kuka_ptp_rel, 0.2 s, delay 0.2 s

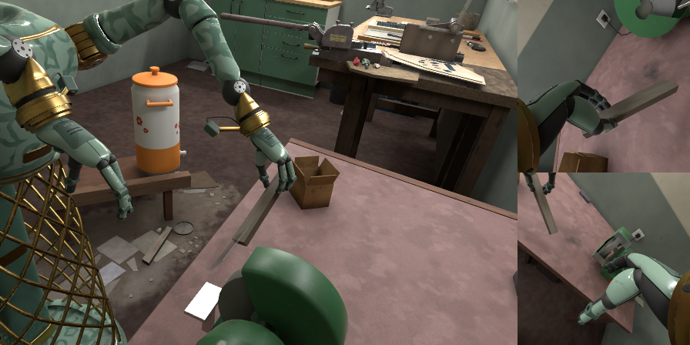R joints 143 31 54 133 81 60 -80, 363 -91 932, 0 0 -100, 100 0 0, 81, tips 13 -10 103, 18 89 104, 3 90 105. L joints 127 21 12 91 33 5 -68, 527 198 849, 14 2 -99, -96 25 -13, 19, tips 12 -22 104, 17 -54 105, 4 -54 105. Torso joints 606. Camera 717 -407 1250, -30 81 -51, 91 40 10

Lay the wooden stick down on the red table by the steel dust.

L: PTP_REL {A1 -6.28, A2 2.86, A3 4.45, A4 -3.65, A5 0.91, A6 -1.95, A7 1.77}
L: GRIP(4.6)
